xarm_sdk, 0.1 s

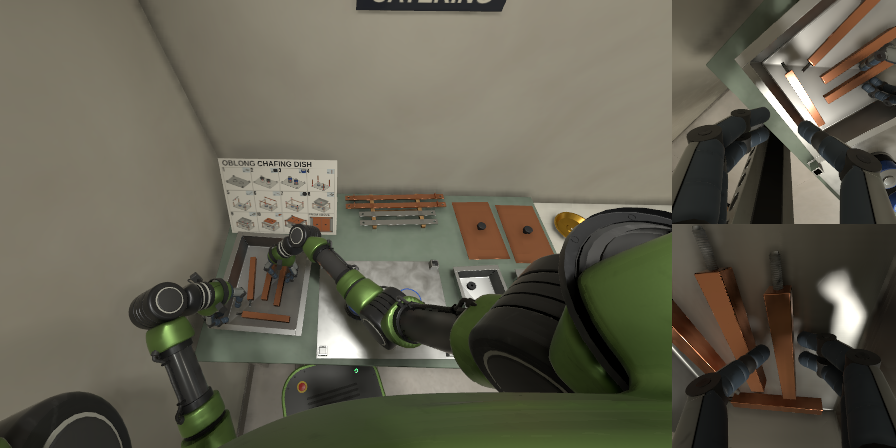R 482 84 27, -19 20 -96, -32 -94 -13, 28, tips 0 -23 145, 12 22 147, -12 22 146. L 350 215 198, 0 1 -100, 50 -87 -1, 29, tips 0 23 145, 12 -23 147, -12 -23 147. Base. Camera 100 -16 930, 51 -13 -85, -25 -97 0
right.set_servo_cartesian([482.0, 84.1, 26.9, -172.5, 13.9, -17.1])
right.set_gripper_position(191)
right.move_thumb(0.0, -23.5, 145.4)
right.move_index(11.5, 21.9, 146.6)
right.move_middle(-11.5, 22.1, 146.2)
left.set_servo_cartesian([349.9, 215.3, 197.6, -179.4, -0.2, 29.7])
left.set_gripper_position(193)
left.move_thumb(0.0, 23.1, 145.4)
left.move_index(11.5, -22.7, 146.9)
left.move_middle(-11.5, -22.6, 146.9)
base.move(0.0, 0.0, 0.0)

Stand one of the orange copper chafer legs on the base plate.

right.set_servo_cartesian([481.8, 84.1, 26.4, -172.4, 13.9, -17.1])
right.set_gripper_position(136)
right.move_thumb(0.0, -15.5, 145.4)
right.move_index(11.5, 16.9, 146.5)
right.move_middle(-11.5, 15.1, 146.2)
left.set_servo_cartesian([349.8, 215.4, 197.6, -179.4, -0.2, 29.7])
left.set_gripper_position(196)
left.move_thumb(0.0, 23.4, 145.5)
left.move_index(11.5, -22.9, 147.0)
left.move_middle(-11.5, -22.8, 147.0)
base.move(0.0, 0.1, 0.0)
